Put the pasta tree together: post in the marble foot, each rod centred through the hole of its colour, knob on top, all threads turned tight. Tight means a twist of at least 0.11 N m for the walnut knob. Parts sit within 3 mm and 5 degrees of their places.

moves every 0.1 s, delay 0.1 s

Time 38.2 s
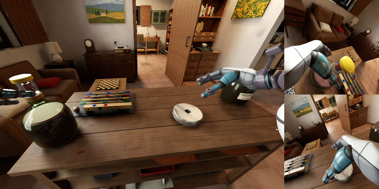C533 R572557352427564524533501595119t521486652i530630654m506630655e648616263 L390553327540550577591469473119t521513652i530370654m506370654e358596201

hold
L500498498
L499496495
L498491489
L496487482
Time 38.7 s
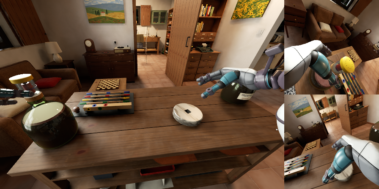C533 R572557352427564524533501595119t521486652i530630654m506630655e648616263 L390552325540550577591469473119t521513652i530370654m506370654e358595201

L493483477
L491483474500499500500
L486485473500497500500
L480488472500496500500
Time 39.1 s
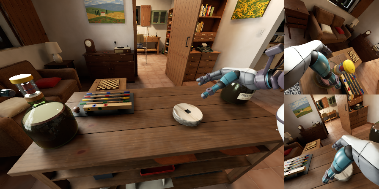C533 R572557352427564524533501595119t521486652i530630654m506630655e648616263 L387545315539550577592469474119t521514652i530370654m506370654e355592194

L472491471500494500500
L466494469499492500500
L461497468499490500500
L457499468500488500500
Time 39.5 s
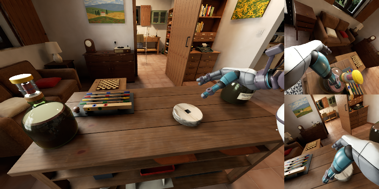C533 R572557352427564524533501595119t521486652i530630654m506630655e648616263 L374542303531550581594469483119t521514652i530370654m506370654e353588181

L455501468500487500500
L455501469500487500500
L455500469499488500500
L455500468499488501500
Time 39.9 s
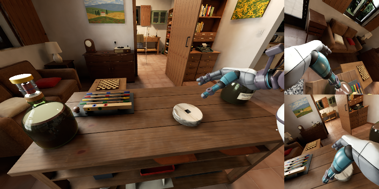C533 R572557352427564524533501595119t521486652i530630654m506630655e648616263 L355542290517550585595469500119t521514652i530370654m506370654e355588165

L456501469500488501500
L458501471500488500500
L466501477499490500500
L477501485499493500500
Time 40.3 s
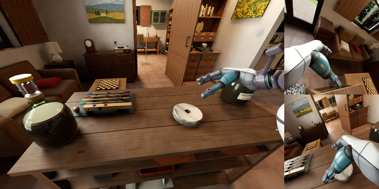C533 R572557352427564524533501595119t521486652i530630654m506630655e648616263 L336541277503550587594469515119t521514652i530370654m506370654e359592158

L488501492500495500500
hold
L499500500
hold
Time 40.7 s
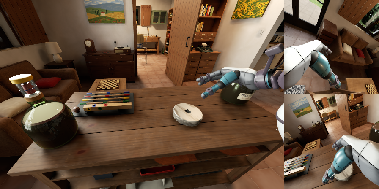C533 R572557352427564524533501595119t521486652i530630654m506630655e648616263 L332542274498550587593469520119t521514652i530370654m506370654e360593156

hold
R500497500 L500497500e500499503
R500489499e503488498 L501489499e502499510
R500481499e505478497 L501480499500500501500e503495515
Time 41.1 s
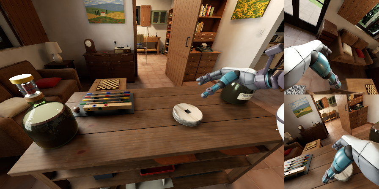C533 R572556352427564524533501595119t521486652i530630654m506630655e648617263 L331541274498550586593469520119t521514652i530370654m506370654e359593157

R501476500e505474498 L501475500e503491517
R501476500e504474499 L500476501500500500500e503489518
R500478500e503477498 L500479501e504491518
R499485501e502483497 L499487501e506497518
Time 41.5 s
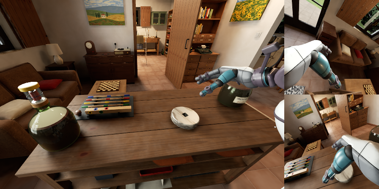C533 R571556354427564524533501595119t521486652i530630654m506630655e649616265 L330540276498550587593469520119t521514652i530370654m506370654e359599166

Re501492497 L499495501e505505518
Le503506512
hold
R500499500 L500498500500500500500
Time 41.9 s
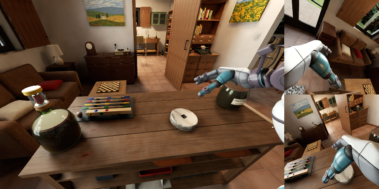C533 R570557355427564524533502595119t521486652i530630654m506630655e650615265 L330542277498550587593469520119t521514652i530370654m506370654e361604173

hold
hold
L500500500 B499503497
B498507493
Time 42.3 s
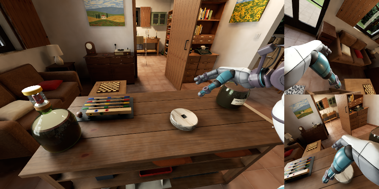C533 R570557355427564524533501595119t521486652i530630654m506630655e650615265 L330542277498550587593469520119t521514652i530370654m506370654e361604174

B496512487
B494517482
B493523477
B492527473
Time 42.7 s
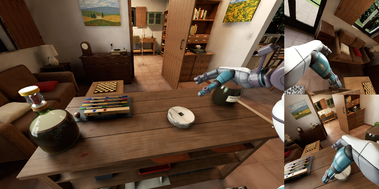C533 R570557355427564524533502595119t521486652i530630654m506630655e650615267 L330542277498550586593469520119t521514652i530370654m506370654e362604173

B491530469
B490533465
B490535463
B490537461
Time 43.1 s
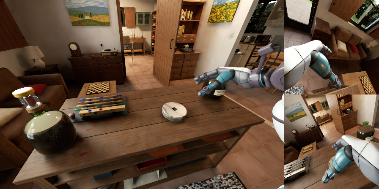C533 R570557355427564524533502595119t521486652i530630654m506630655e650615268 L330542277498550586593469520119t521514652i530370654m506370654e362603173

B489538461
B489538460
B489538461
B489537462
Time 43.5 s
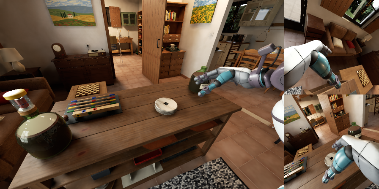C533 R570557355427564524533501595119t521486652i530630654m506630655e650615268 L330542277498550586593469520119t521514652i530370654m506370654e363603173

B490535464
B491532467
B492528470
B492524474
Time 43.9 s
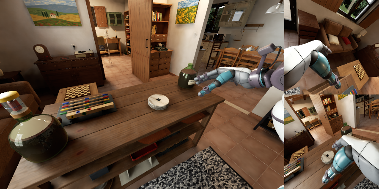C533 R570557355427564524533501595119t521486652i530630654m506630655e650615268 L330542277498550586593469520119t521514652i530370654m506370654e362603173

B493520479
B495516484
B497511489
B499505494
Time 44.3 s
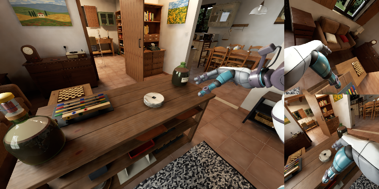C533 R570557355427564524533501594119t521486652i530630654m506630655e650615266 L330542277498550587593469520119t521514652i530370654m506370654e361604174

hold
hold
hold
hold
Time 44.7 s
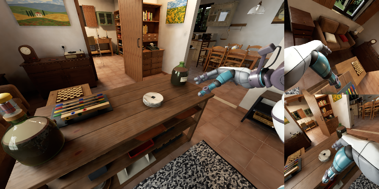C533 R570557355427564524533502594119t521486652i530630654m506630655e649615265 L330542277498550586593469520119t521514652i530370654m506370654e361604173

hold
hold
hold
hold
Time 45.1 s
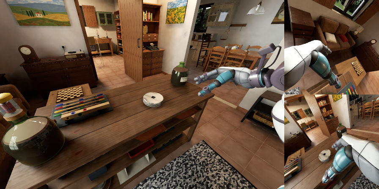C533 R570557355427564524533501595119t521486652i530630654m506630655e650615265 L330542277498550587593469520119t521514652i530370654m506370654e361604174

hold
Ri501500500m501500500
Ri503500500m502500500
Rm503500500
Ri503501500
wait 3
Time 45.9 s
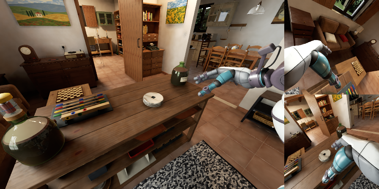C533 R570557355427564524533501595119t521486652i534630653m509630655e650615265 L330542277498550587593469520119t521514652i530370654m506370654e361604174

Ri500497501
R500499500t500503501i500494501m500496500
Rt500507501i500491501m500493500
R500499500t500510501i500490500m500490500
Rt500511501i500490500m500489500
Rt500510500i500490500m500489500
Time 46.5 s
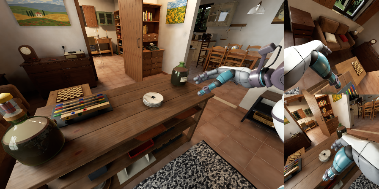C533 R570557355427564524533501595108t522493653i534620655m509623654e650614265 L330542277498550587593469520119t521514652i530370654m506370654e361604174

Rt500510500i500490500m500489500
Rt500511500i500489500m500489500
Rt500511500i500489500m500489500
Rt500511500i500489500m500489500
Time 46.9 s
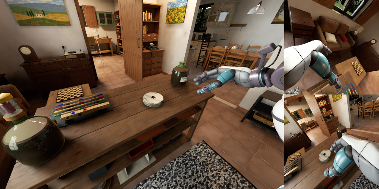C533 R570556355427564524533501595082t522506653i534607655m509609654e650614265 L330542277498550587593469520119t521514652i530370654m506370654e361604174

Rt500510500i500489500m500489500
Rt500509500i500495500m500490500
Rt500508500i500496500m500495500
Rt500502500m500497500
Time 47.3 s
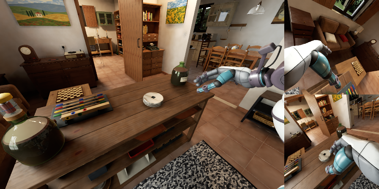C533 R570556355427564524533501595056t522519653i534594655m509596655e650614265 L330542277498550587593469520119t521514652i530370654m506370654e361604174

Rt500503500
Rt500502499i500497499m500497499
Rt500501500i500499500m500499500
R499501502t500501500
R497502503500499500500
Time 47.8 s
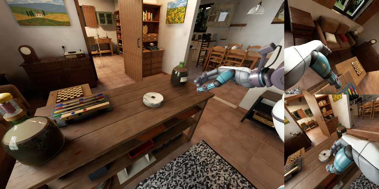C533 R570556355427564524533501595048t522523653i534592654m509592654e650614265 L330542277498550587593469520119t521514652i530370654m506370654e361604174

R496503505499499500500e497503505
R495504506499499500500e494504508
R493506508499498501500e493504508
R491507509499498501500e493504509
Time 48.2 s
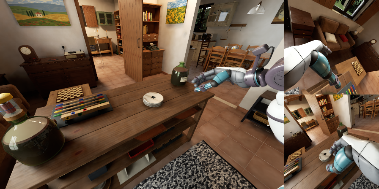C533 R568558357426564523531502595048t522524653i534592655m509592654e648615267 L330542277498550587593469520119t521514652i530370654m506370654e361603173

R489508511498498500500e492504512
R487508513498497500500e491504514
R485509514498497500500e491505514
R483511514498496500500e489505515
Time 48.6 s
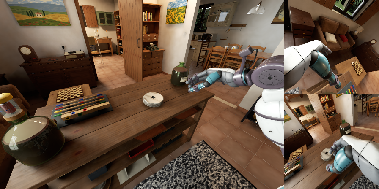C533 R563561362425564518527505596047t522524653i534592655m509592654e645617272 L330542277498550586593469520119t521514652i530370654m506370654e361603174

R481512515498496500500e488505516
R479512516498496499500e487505518
R476513517498496499500e485504520
R473513518499495499500e484503521
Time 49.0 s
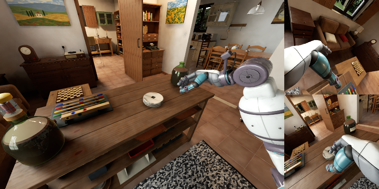C533 R555566369425565511521508597047t522524653i534592655m509592654e640618279 L330542277498550586593469521119t521514652i530370654m506370654e361604174

R471514517499494498500e484503522
R469514517499494498500e483502523
R466513516499494498500e481501524
R463510515499494498500e479501525
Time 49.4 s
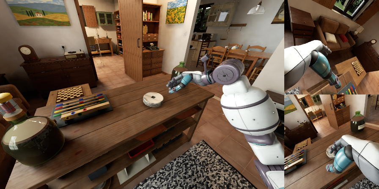C533 R542572376426568503513510599047t522524653i534592655m509592654e634619289 L330542277498550586593469521119t521514652i530370654m506370654e361603174

R461508513500494499500e478500525
R458506511501493499500e478499525
R456504510501492499500e476498526
R455503509501492499500
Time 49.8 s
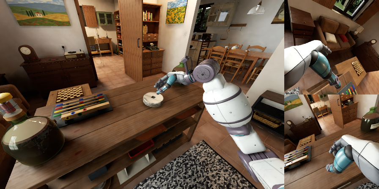C533 R525576381429570495503510599047t522524653i534592655m509592654e625619300 L330542277498550586593469521119t521514652i530370654m506370654e361603174

R453503507502492498500
R452502506503492497500
R451501505503492497500e475491526
R451501504503492497500e477488526
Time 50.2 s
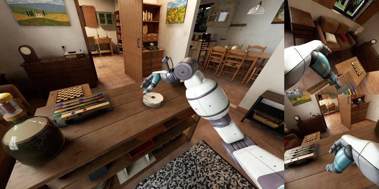C533 R505577384433573488491508599047t522524653i534592655m509592654e614616311 L330542277497550586593469521119t521514652i530370654m506370654e361603174

R453500503504492497500e477487525
R453500501504493496500e476486525
R454500500504493495500e476484524
R455501499505493495500e477483523
